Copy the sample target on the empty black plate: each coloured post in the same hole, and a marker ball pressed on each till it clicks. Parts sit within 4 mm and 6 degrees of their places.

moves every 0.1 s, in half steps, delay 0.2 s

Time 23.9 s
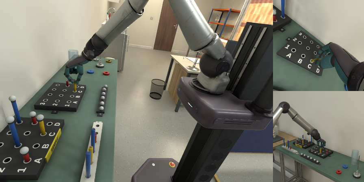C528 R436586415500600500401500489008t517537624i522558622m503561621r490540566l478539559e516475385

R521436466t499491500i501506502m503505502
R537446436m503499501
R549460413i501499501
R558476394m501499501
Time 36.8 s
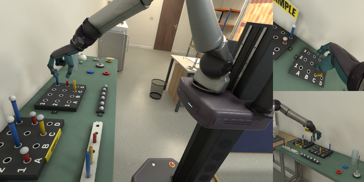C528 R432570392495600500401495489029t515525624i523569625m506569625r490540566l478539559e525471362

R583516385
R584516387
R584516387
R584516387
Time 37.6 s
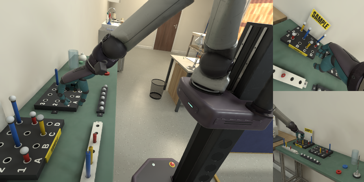C528 R459576353495600500401495489029t515525624i523569625m506569625r490540566l478539559e548461350

R582518387500500494500
R580522391499500493500
R569530406500500494500e508502491
R553534427500500494500e508514472
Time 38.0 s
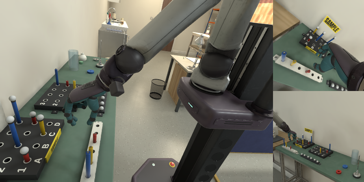C528 R472578334497600500401497489029t515525624i523569625m506569625r490540566l478539559e556460347

R534538457e510526454
R518538481e515532444
R507526496
R503512500
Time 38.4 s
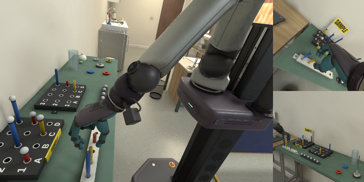C528 R481584320500600500401500489029t515525624i523569625m506569625r490540566l478539559e558461343

hold
hold
hold
hold
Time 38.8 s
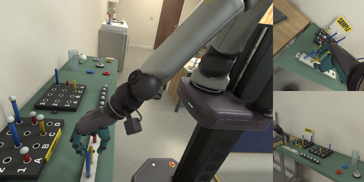C528 R482587319500600500401500489029t515525624i523569625m506569625r490540566l478539559e560464338

hold
R501500504
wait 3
Rt501507500i498497500m498497500
Rt500507500i499494498m498494498
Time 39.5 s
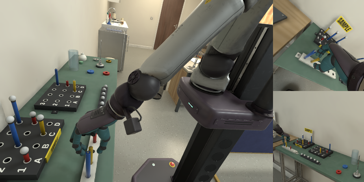C528 R482588319500600500401500489029t515525624i523569625m506569625r490540566l478539559e560464337

Rt500507500i499494499m499494498
Rt500508499i500494498m500494497
Rt501508499i500494498m500494497
Rt501508499i500494498m500494497
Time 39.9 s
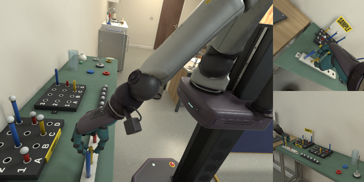C528 R482588319500600500401500489014t515533624i522562624m504562623r490540566l478539559e560465337

Rt501508499i499494498m500494497
Rt501508499i499494498m500494497
Rt500510498i499494498
Rt500512496i499494497
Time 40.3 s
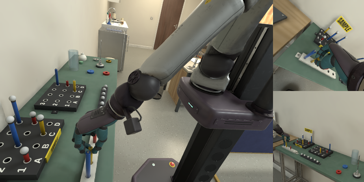C528 R482588319500600500401500489004t516538624i522557622m504558621r490540566l478539559e560465337

Rt499513496
Rt499514495i500495498m501495497
Rt499515494
hold
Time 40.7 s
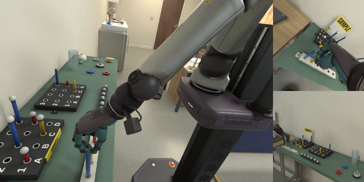C528 R482588319500600500401500489003t516539625i521556621m504558621r490540566l478539559e560464338

R503488503
R503468503
R492452515
R472446535
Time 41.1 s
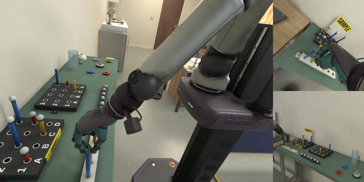C528 R482587319500600500401500489002t516541624i522556622m504559621r490540566l478539559e560464338

R448456559
R425468578
R411480593
R404486600
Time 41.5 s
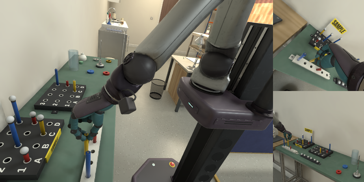C528 R477579325500600500401500489002t516541624i522556622m504559621r490540566l478539559e555458351

R402490604
R399492604
R399492604498500501500
R401492605
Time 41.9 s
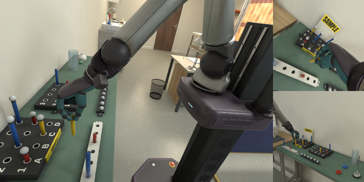C528 R459577343500600500401501489002t516541624i522556622m504559621r490540566l478539559e540458368

R401490605
R399490606
R399490606
R402492607e450558623
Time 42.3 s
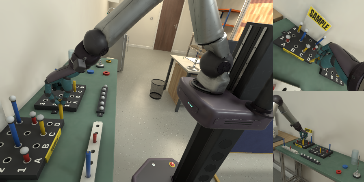C528 R442576360500600500401500489002t516541624i522556622m504559621r490540566l478539559e529463388

R401494605e455566616
R401496605e457574606
R410504597e460576588
R423516583e463574567
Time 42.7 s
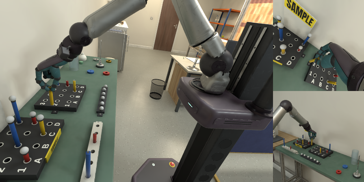C528 R425575377500600500401500489002t516541624i522556622m504559621r490540566l478539559e521473408

R446524560
R471530533
R489524512
R500516503
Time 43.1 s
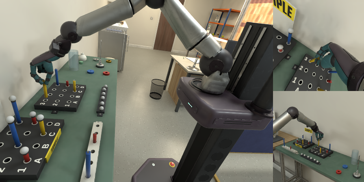C528 R415578388501600500401501489002t516541624i522556622m504559621r490540566l478539559e516482416

hold
hold
R502498499
hold
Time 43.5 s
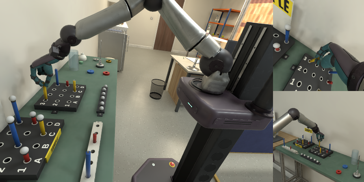C528 R414581388500600500401500489002t516541624i522556622m504559621r490540566l478539559e515485417

hold
R502500499
R499504498
R499508498
R497510500
R500516500
R503524500
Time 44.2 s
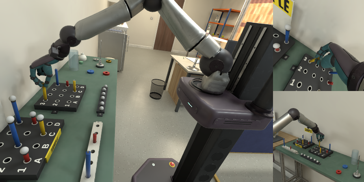C528 R413582388500600500401500489002t516541624i522556622m504559621r490540566l478539559e514486416

R503526500
R503524500
R502516499
hold
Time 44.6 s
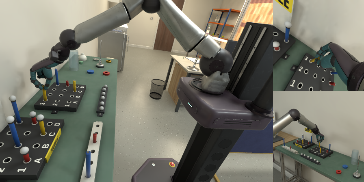C528 R413585388500600500401500489002t516541624i522556622m504559621r490540566l478539559e513487416

hold
hold
hold
hold
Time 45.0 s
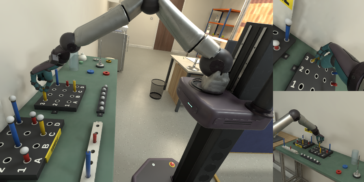C528 R413588388500600500401500489002t516541624i522556622m504559621r490540566l478539559e512488415

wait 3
R502498499t499503499i500497499m500497498
R502496499t499500500i500499500m500499500
R502494499t500498500i500502500m500502500
R503488500t500497500i500505501m500505501
R503472500t500487500i500511502m500510502
R504452499t499486500i501513503m501512503
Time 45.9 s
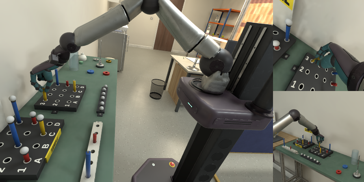C528 R413587388500600500401500489006t516538624i522557622m504560621r490540566l478539559e512488415

R517438486t499490500i501508502m502507503
R531434468500500503500i501501501m502500502
R557446440501500504500m501497501
R577460417500500506500i500499500e544422432
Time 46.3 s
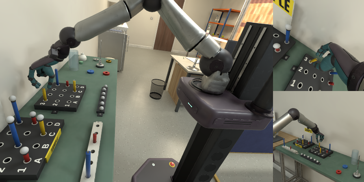C528 R414580387500600500401500489030t515525624i523570625m506572625r490540566l478539559e516482414

R590478403500500506500e546420407
R596488398500500506500e548428387
R597494395e551436376
R597496395e556448372
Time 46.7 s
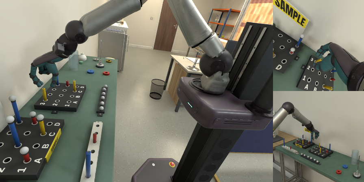C528 R424574375497600500401497489029t515525624i524568625m506569625r490540566l478539559e521472405

R597496395498500501500e560458374
R598498396
R598498396
R598498396
